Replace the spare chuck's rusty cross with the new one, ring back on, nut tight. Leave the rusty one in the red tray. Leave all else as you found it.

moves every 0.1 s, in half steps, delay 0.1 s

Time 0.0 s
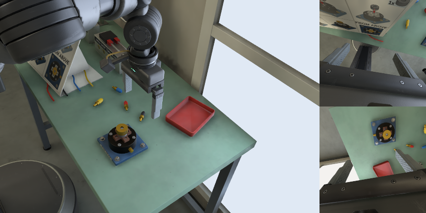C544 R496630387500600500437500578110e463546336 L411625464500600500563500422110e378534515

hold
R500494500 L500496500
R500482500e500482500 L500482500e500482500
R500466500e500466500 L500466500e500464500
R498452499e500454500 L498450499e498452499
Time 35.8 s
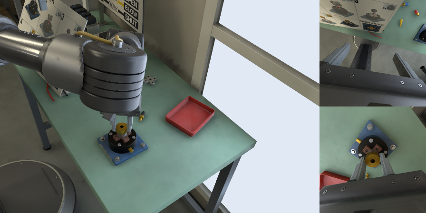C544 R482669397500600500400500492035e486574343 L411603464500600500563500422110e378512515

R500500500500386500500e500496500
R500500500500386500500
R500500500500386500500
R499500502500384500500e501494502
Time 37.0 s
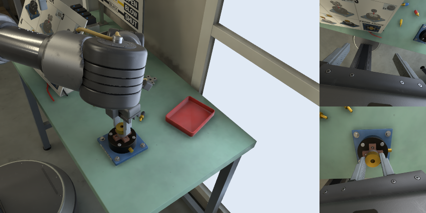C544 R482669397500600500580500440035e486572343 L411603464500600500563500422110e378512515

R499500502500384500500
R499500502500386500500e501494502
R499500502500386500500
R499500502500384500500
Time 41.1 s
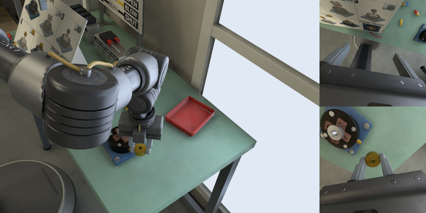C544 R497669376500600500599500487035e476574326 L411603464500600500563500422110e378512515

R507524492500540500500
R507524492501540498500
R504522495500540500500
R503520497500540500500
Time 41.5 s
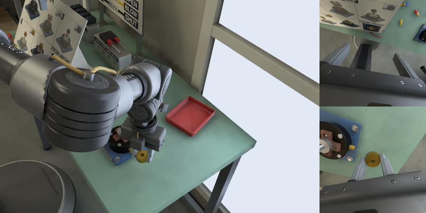C544 R499674374500600500592500460035e476576326 L411603464500600500563500422110e378512515

R502520499500540500500
R501520498500540500500
R501518498500540500500
R501516498500540500500
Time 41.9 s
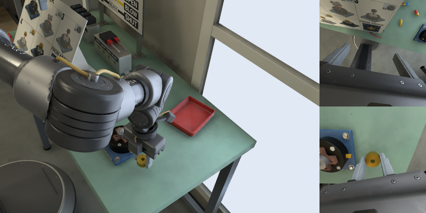C544 R499678374500600500576500435035e477578327 L411603464500600500563500422110e378512515

R500516500500538500500
R498526499500524500500
R498534499e504520507 Le499500502
R498530499
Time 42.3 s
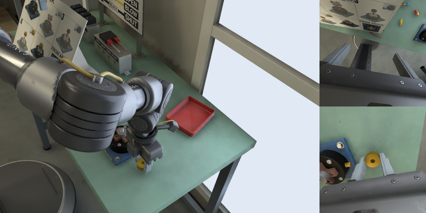C544 R499683374500600500560500420035e478579328 L411603464500600500563500422110e378512515

R499518502501500498500
R500508500
hold
hold
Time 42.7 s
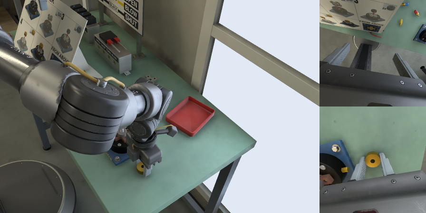C544 R499687374500600500560500420035e478582329 L411603464500600500563500422110e378512515

hold
R500500500499500502517
hold
hold
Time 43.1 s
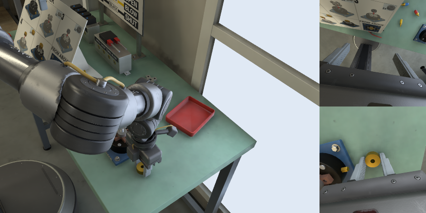C544 R499687374500600500560500420043e478582329 L411603464500600500563500422110e378512515

hold
R499496502
R499476502
R498452501500500500496
R487434509
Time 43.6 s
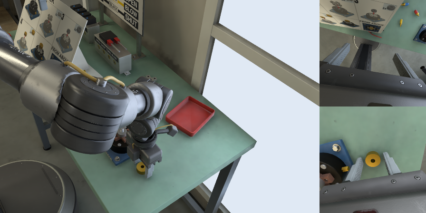C544 R499685374500600500560500420052e478581328 L411603464500600500563500422110e378512515

R475428522
R466426536
R462428549
R456444564
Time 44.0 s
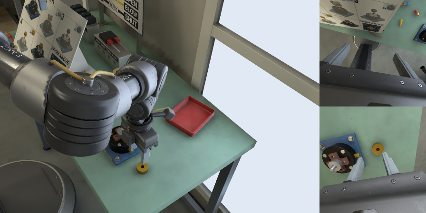C544 R495671378500600500560500420048e476578326 L411603464500600500563500422110e378512515

R451462575
R449482575e538480570
R452500565
R467524540500500500500
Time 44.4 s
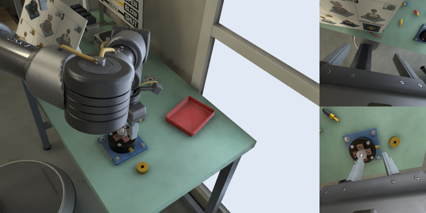C544 R486662391500600500560500420048e482574335 L411603464500600500563500422110e378512515

R485542514
R498544501
R502538499
R501526498
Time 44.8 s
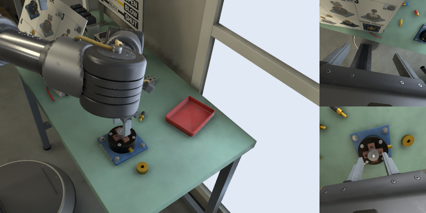C544 R482669397500600499560500420048e486576342 L411603464500600500563500422110e379512515

R499514502
R499506502
hold
hold
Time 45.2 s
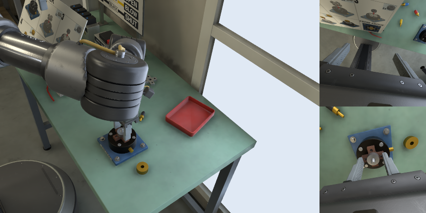C544 R482673397500600500560500420048e486578343 L411603464500600500563500422110e379512515

R500500500500500500471
hold
hold
R498498499
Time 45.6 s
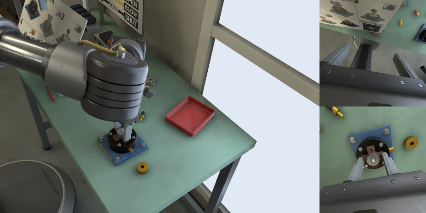C544 R482673397500600500560500420045e486578343 L411603464500600500563500422110e379512515

hold
hold
hold
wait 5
R498480499
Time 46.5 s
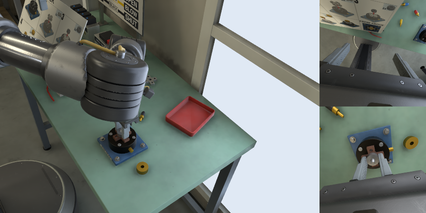C544 R482673397500600500560500420029e486578343 L411603464500600500563500422110e379512515

R498460499
R498438499
R503432503e496462493
R538454513e503460511
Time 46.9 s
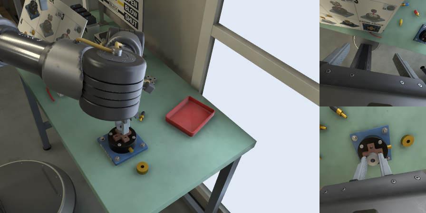C544 R482666397500600500560500420029e485575341 L411603464500600500563500422110e379512515

R576488525e512474531
R599518531
R602538530
R595554530
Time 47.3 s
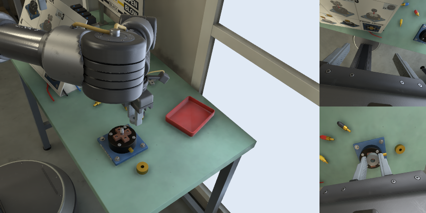C544 R494662400499600499560500420029e487570346 L411603464500600500563500422110e378512515

R582566526
R556576516
R533578510
R513568504
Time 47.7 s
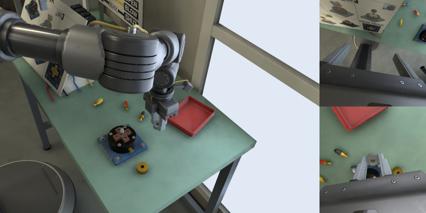C544 R510674405499600499560500420029e491576356 L411603464500600500563500422110e378512515

R504552501
R498532499
R498520499
hold
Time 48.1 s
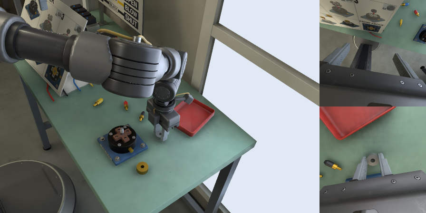C544 R512686406500600500560500420029e492582360 L411603464500600500563500422110e378512515

hold
hold
R500500500500500500519
hold
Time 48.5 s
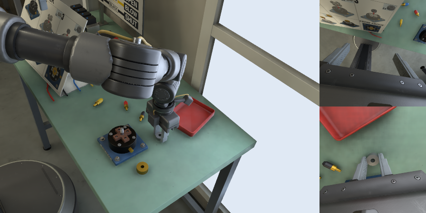C544 R512687406500600500560500420029e492583360 L411603464500600500563500422110e378512515

R498500499
hold
R500496500
R500476500
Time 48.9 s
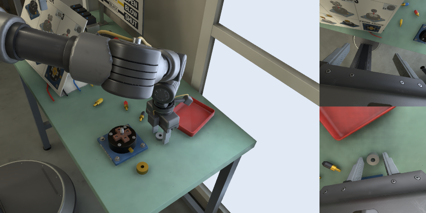C544 R512687406500600500560500420048e492583360 L411603464500600500563500422110e378512515

R496454499500500500527
R481440488
R462436474
R444434465
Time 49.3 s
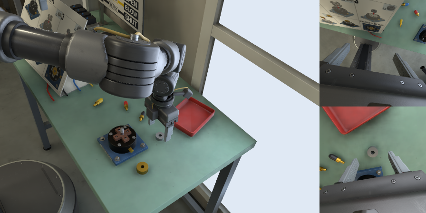C544 R510677404500600500560500420075e491579357 L411603464500600500563500422110e378512515

R432438461
R422446467
R414454474
R408472487
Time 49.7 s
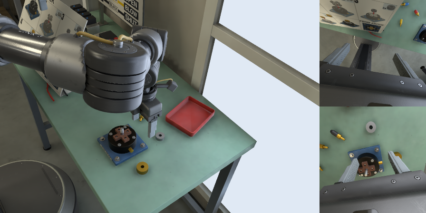C544 R496665397501600500560500420075e486574344 L411603464500600500563500422110e378512515

R413494497
R443526502e505504512
R477552501e508514515
R498556501
